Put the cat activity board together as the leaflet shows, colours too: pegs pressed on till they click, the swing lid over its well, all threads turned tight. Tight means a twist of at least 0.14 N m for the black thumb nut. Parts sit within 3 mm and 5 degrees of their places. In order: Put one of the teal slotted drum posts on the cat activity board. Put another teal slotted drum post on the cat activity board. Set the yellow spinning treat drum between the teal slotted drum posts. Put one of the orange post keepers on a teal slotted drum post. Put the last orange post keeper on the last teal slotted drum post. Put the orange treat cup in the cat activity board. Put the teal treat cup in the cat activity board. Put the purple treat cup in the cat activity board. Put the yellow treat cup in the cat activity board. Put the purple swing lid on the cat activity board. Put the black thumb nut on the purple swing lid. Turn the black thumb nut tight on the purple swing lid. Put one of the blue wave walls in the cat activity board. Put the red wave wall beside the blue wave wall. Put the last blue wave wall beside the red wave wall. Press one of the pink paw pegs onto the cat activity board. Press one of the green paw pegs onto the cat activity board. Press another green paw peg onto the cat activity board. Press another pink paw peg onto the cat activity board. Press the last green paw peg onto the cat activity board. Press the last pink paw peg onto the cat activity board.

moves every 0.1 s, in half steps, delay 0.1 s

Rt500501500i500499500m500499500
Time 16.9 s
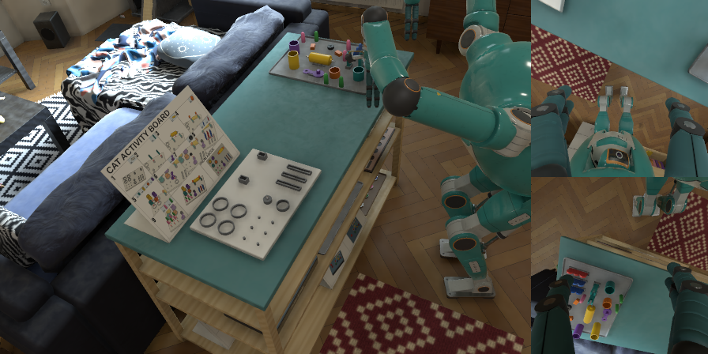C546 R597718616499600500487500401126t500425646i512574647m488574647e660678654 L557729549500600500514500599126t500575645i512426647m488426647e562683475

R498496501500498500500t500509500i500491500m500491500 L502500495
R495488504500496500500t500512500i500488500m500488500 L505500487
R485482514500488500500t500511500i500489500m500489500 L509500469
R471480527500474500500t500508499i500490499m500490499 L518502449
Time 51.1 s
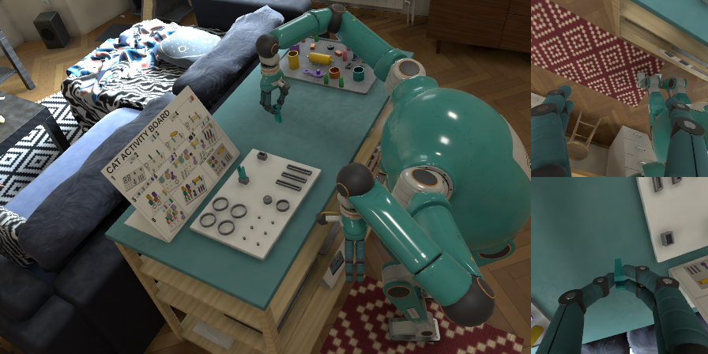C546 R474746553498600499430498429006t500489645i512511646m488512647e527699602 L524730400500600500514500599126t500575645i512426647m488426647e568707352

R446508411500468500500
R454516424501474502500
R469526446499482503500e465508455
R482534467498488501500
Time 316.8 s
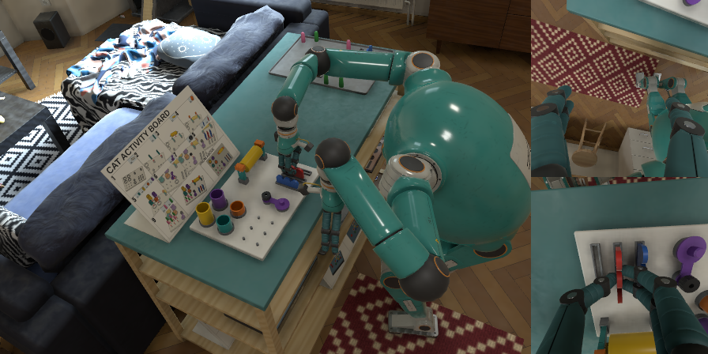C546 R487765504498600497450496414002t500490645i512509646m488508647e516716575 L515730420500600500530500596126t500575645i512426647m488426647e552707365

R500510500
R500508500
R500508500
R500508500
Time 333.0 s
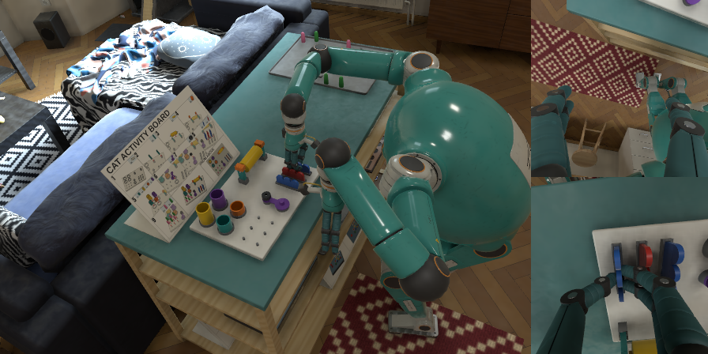C546 R492770512496600497446496416002t500490645i512508647m488510646e518720584 L515730420500600500530500596126t500575645i512426647m488426647e552707365

Rt500500501i500499500m500499500
Rt500498500i500501500m500502500
Rt500497500i500503500m500503500
Rt500497499i500504500m500504500
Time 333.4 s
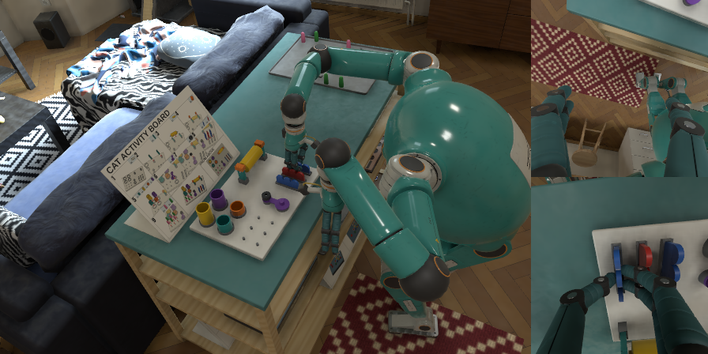C546 R492770512496600498446496416005t500488646i512510647m488511646e518720583 L515730420500600500530500596126t500575645i512426647m488426647e552707365

hold
R500494500t500498500i500504500m500501500
R500486500i500502500m500501500
R500470500t500499500
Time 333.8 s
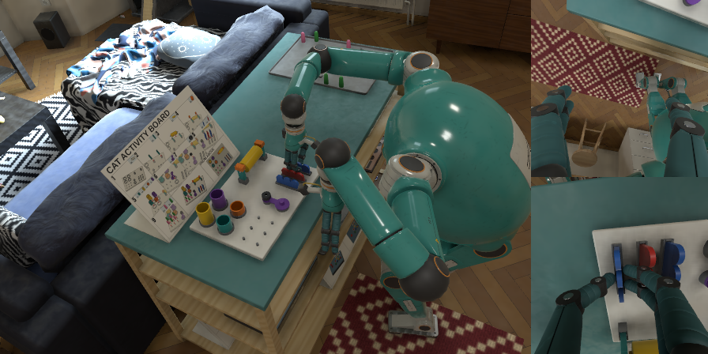C546 R492769512496600498446496416011t500486645i512514647m488514647e518720583 L515730420500600500530500596126t500575645i512426647m488426647e552707365

R501454502
R503442514t500499500
R506438530500502500500
R512444556500504500500
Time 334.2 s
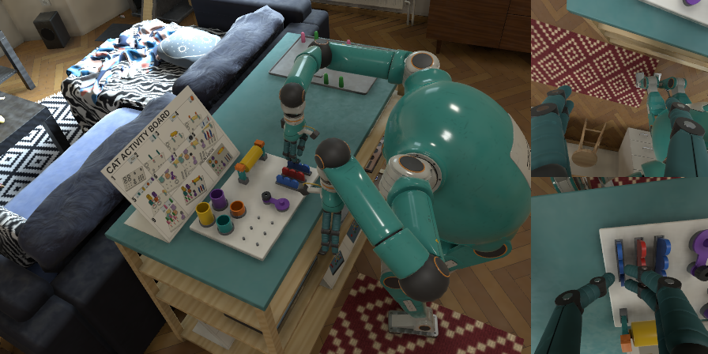C546 R492759514496600498446496416013t500485645i512514647m488514647e519715584 L515730420500600500530500596126t500575645i512426647m488426647e552707365

R516454583502506499500e540460569 Le498500501
R518466607501506497500e557454586
R521478617499508498500
R523490620499508498500
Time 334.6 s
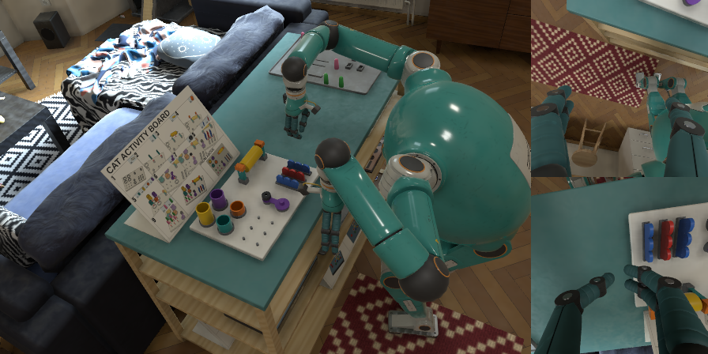C546 R495750533496600498442496418013t500484645i512514647m488514647e527707598 L515730420500600500530500596126t500575645i512426647m488426647e552707365

R524496622501508497500
R524498622502508499500
R523500620502508499500e588500571
R523500620501508497500e590496561
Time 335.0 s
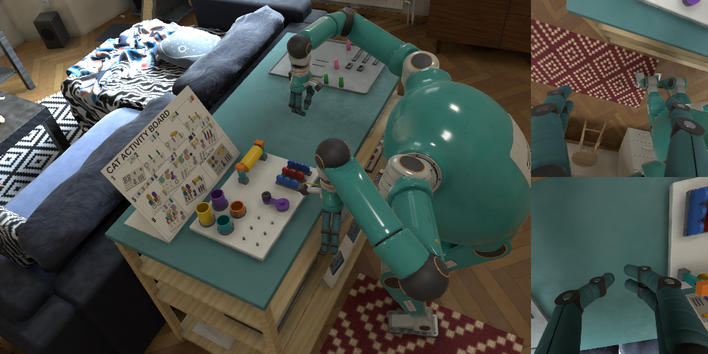C546 R501749560496600498437496422013t500484645i512514647m488514647e544708617 L515730420500600500530500596126t500575645i512426647m488426647e552707365

R523500620501508497500
R522500618502508499500
R519502613502508499500
R517506599502506499500
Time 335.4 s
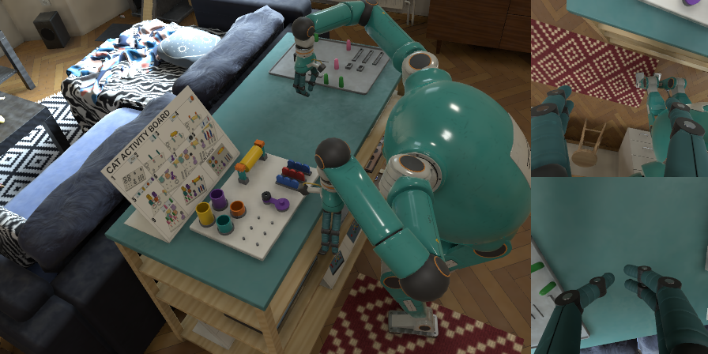C546 R505749585497600499433497426013t500484645i512514647m488514647e563708629 L515730420500600500530500596126t500575645i512426647m488426647e552707365

R515516577500504500500
R509522551500504500500
R503522525
R502516508
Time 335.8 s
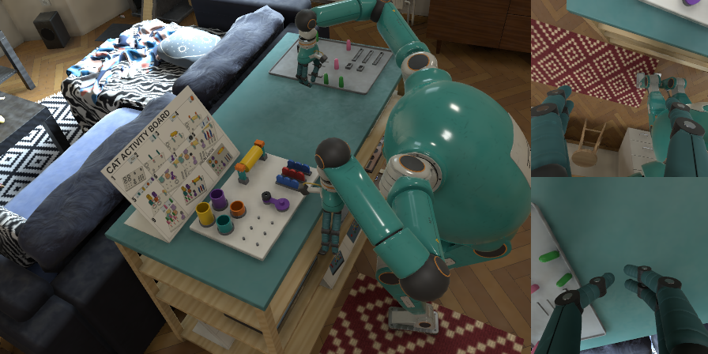C546 R508752600497600499430497428013t500484645i512514647m488514647e575709633 L515730420500600500530500596126t500575645i512426647m488426647e552707365

R501508502
hold
hold
B500499501
B498496503
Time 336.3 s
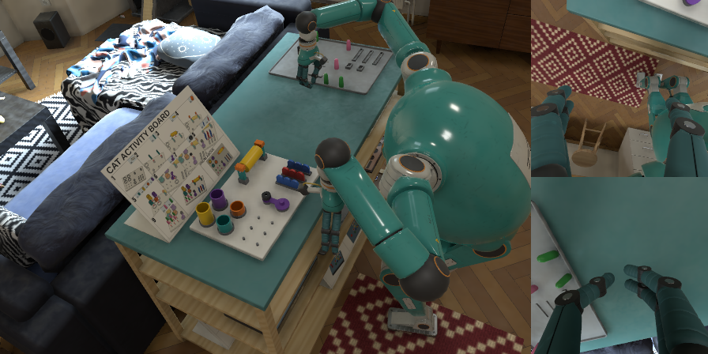C546 R508754601497600499430498428013t500484645i512514647m488514647e576709633 L515730420500600500530500596126t500575645i512426647m488426647e552707365

B496491506
B495485509
B493480512
B492476515
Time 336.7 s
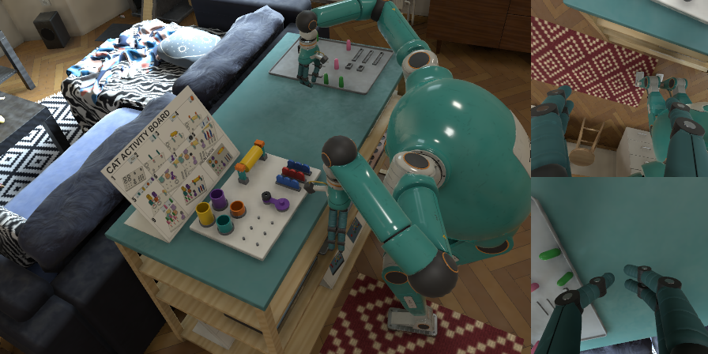C546 R509754603498600499432498427013t500484645i512514647m488514647e576709636 L519730422500600500528500596126t500575645i512426647m488426647e556707368

B491473517
B490469519
B488467521
B488465523
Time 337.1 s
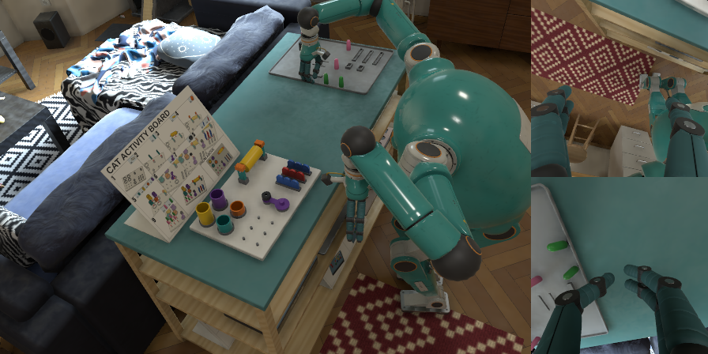C546 R510754608498600499436498423013t500484645i512514647m488514647e576709644 L531730428500600500522500597126t500575645i512426647m488426647e570707376

B487463523
B487462523
B487463523
B488464523
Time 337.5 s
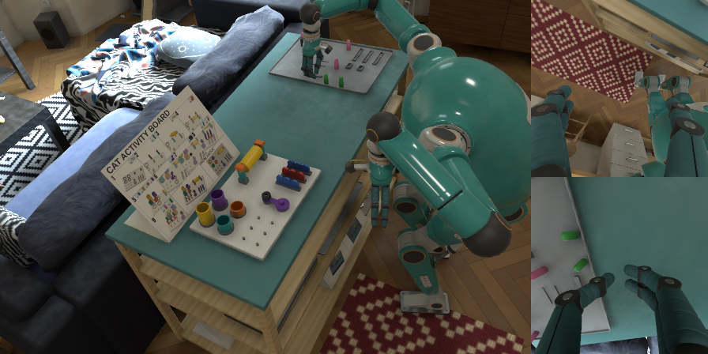C546 R513754616498600499441498419013t500484645i512514647m488514647e575709656 L545730438500600500516500599126t500575645i512426647m488426647e588707387

B488465523
B489467521
B490470519
B491473517
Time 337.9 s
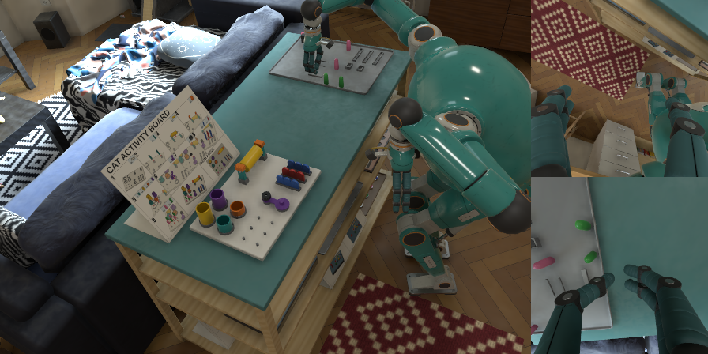C546 R514754623498600499447498415013t500484645i512514647m488514647e573709669 L559730448500600500508500600126t500575645i512426647m488426647e607707403

B492477515
B493481512
B495486509
B497491506
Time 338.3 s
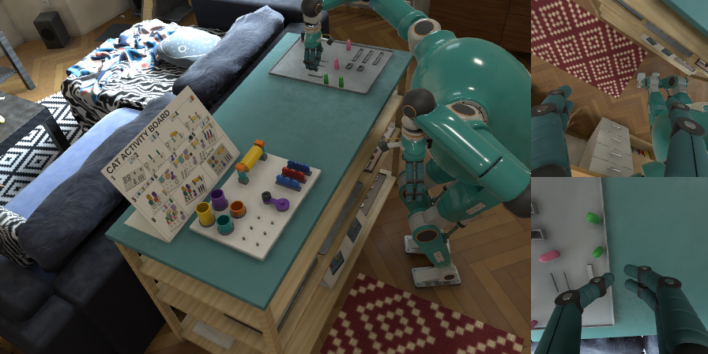C546 R514754627498600499450498413013t500484645i512514647m488514647e572709674 L566730454500600500505500600126t500575645i512426647m488426647e615707409

B499496503
hold
hold
hold
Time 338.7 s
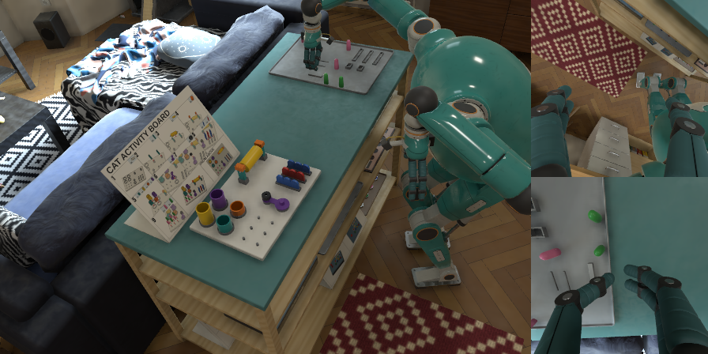C546 R514754627498600499451498413013t500484645i512514647m488514647e571709676 L567730454500600500504500600126t500575645i512426647m488426647e617707411

hold
R500492504
R498482510
R497478530500502500500
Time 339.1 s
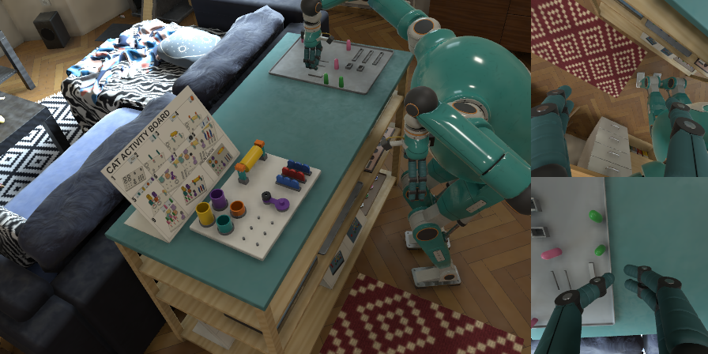C546 R514753628498600499451498413013t500484645i512514647m488514647e571709676 L567730454500600500504500600126t500575645i512426647m488426647e617707411

R497478553500504500500
R495486580500506500500
R492494602500506500500
R490500616502506499500
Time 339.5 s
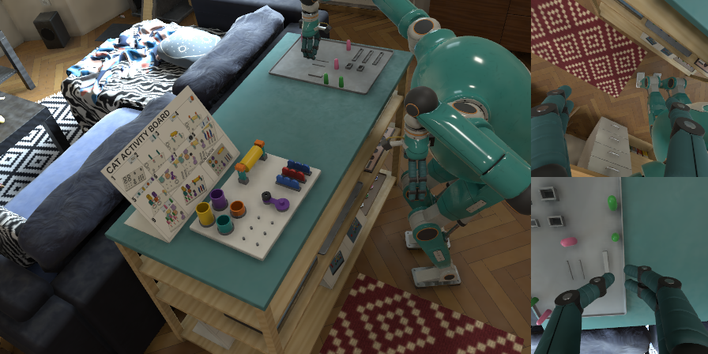C546 R513749641498600499448498414013t500484645i512514647m488514647e576708678 L567730454500600500504500600126t500575645i512426647m488426647e617707411

R488500622502508499500
R489500623500508500500
R489500623500508500500
R489500623502508499500
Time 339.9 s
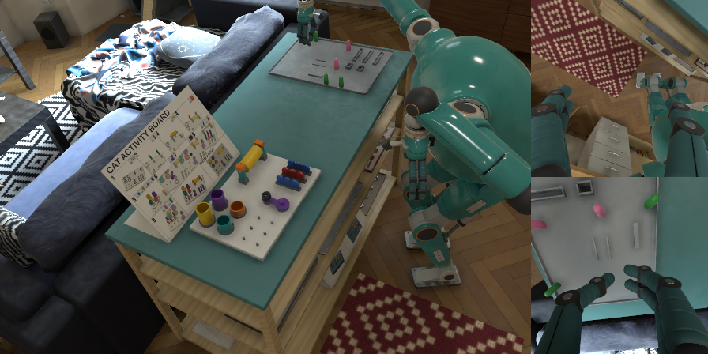C546 R511749668498600499444498417013t500484645i512514647m488514647e583707681 L567730454500600500504500600126t500575645i512426647m488426647e617707411

R489500623502508499500
R487504624502506499500e478500491
R488508622503506501500e463502489
R487514611503508501500
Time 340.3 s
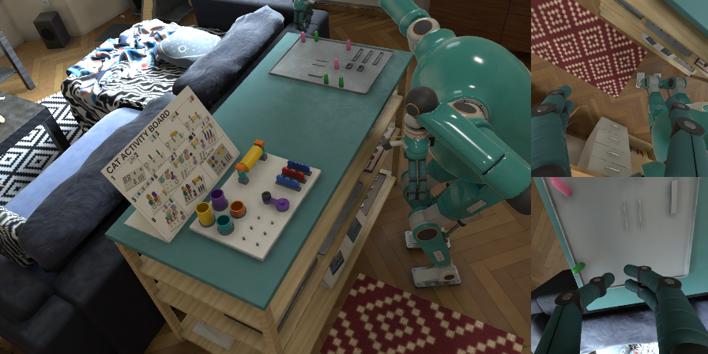C546 R508750695499600499439499420013t500484645i512514647m488514647e581708680 L567730454500600500504500600126t500575645i512426647m488426647e617707411

R489526601
R491538578503504501500
R492544553503504501500
R493536528
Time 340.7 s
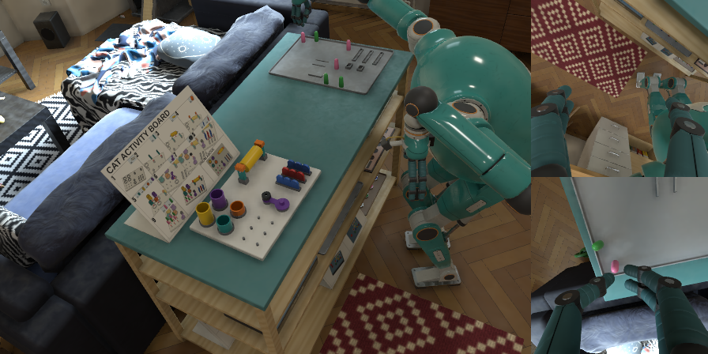C546 R507756715499600499436499423013t500484645i512514647m488514647e570712676 L567730454500600500504500600126t500575645i512426647m488426647e617707411

R496526511
R497514504
hold
hold
